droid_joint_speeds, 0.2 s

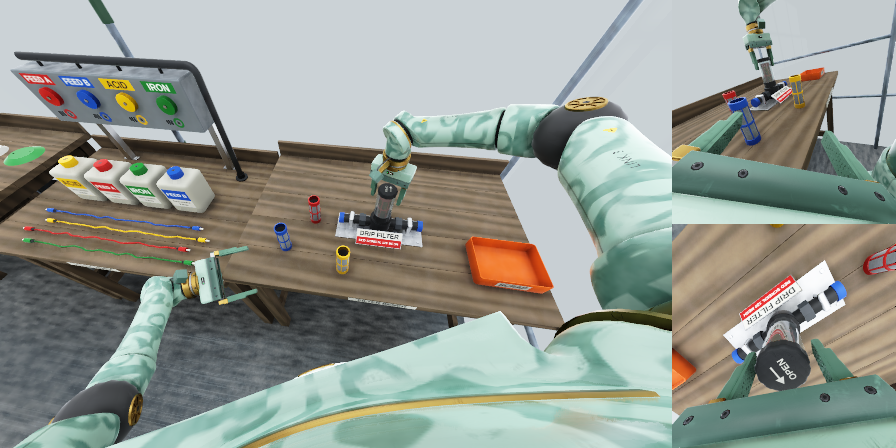R joints 89 41 -110 75 -109 79 -123, 531 -305 161, 0 0 -100, 72 70 0, 73. L joints 24 14 -7 47 138 -110 77, 441 137 84, 5 -100 -7, -90 -2 -44, 110. Torso joints 429. Base. Camera 110 -21 658, 58 -17 -80, -28 -96 0

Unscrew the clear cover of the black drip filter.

[-0.07, 0.03, 0.13, 0.04, -0.15, 0.08, 1.68, 0.33, 0.00, 0.00, 0.00, -0.01, 0.00, 0.00, 0.00, 0.00, 0.000, 0.000, 0.000, 0.00]
